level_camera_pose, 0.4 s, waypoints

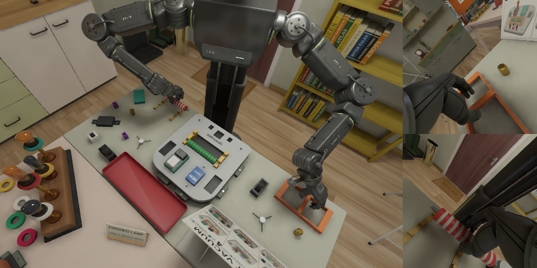R -100 740 722, 0 100 0, 64 0 77, 23, tips 13 20 104, 20 55 105, 6 55 105, -8 33 51, -18 34 46. L 429 752 234, 0 100 0, -72 0 70, 32, tips 13 -17 104, 20 -61 105, 5 -61 105, -8 -34 56, -18 -33 50. Base. Camera 813, 3 82 57, 100 -4 0
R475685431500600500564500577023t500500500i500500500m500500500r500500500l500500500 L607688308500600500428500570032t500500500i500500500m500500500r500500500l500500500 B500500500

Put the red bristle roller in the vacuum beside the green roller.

R490676408501600499564500577008t502516495i499492497m499491496r500500498l500500498 L607688308500600500429500570031t500501500i500501500r500500501
